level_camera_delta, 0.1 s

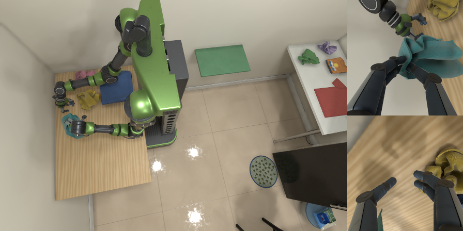R -699 1432 475, 0 100 0, 42 0 91, 36, tips 0 -27 146, 12 26 147, -12 26 147. L -589 1233 311, -75 50 43, 43 87 -25, 0, tips 0 7 146, 12 -5 147, -12 -8 148. Base. Camera 1524, 8 95 29, 100 -9 0

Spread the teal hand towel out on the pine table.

R500500500500500500501t500500500i500500500m500500500 L500500500t500467478i500526485m500529483 B500500500
